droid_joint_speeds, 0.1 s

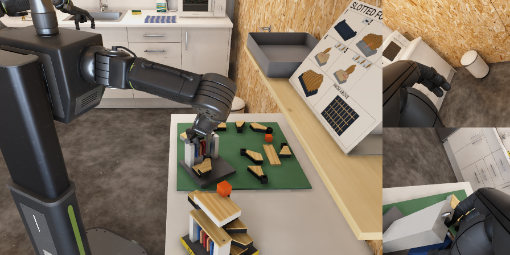R joints 77 94 -125 119 91 -9 -53, 336 -345 863, 22 -9 -97, 53 84 4, 19, tips 13 18 104, 13 60 105, 5 38 52, -9 36 47, -18 35 43. L joints 134 75 -120 111 88 -56 23, 523 320 1198, 14 -4 -99, -96 25 -14, 60, tips 13 -3 105, 20 -75 105, 5 -76 105, -9 -33 56, -18 -32 50. Torso joints 790. Base. Camera -560 -761 1561, 76 37 -53, 44 -90 1

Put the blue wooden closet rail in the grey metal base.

[0.00, 0.00, 0.00, 0.00, -0.01, 0.00, 0.01, 0.95, 0.000, 0.000, 0.000, 0.000, 0.000, 0.000, 0.000, 0.000, 0.000, 0.000, 0.000, 0.000, 0.000, 0.000, 0.000, 0.00, 0.00, 0.00, 0.00, 0.00, 0.00, 0.00, 0.25, 0.000, 0.000, 0.000, 0.000, 0.000, 0.000, 0.000, 0.000, 0.000, 0.000, 0.000, 0.000, 0.000, 0.000, 0.000, 0.000, 0.000, 0.000, 0.00]
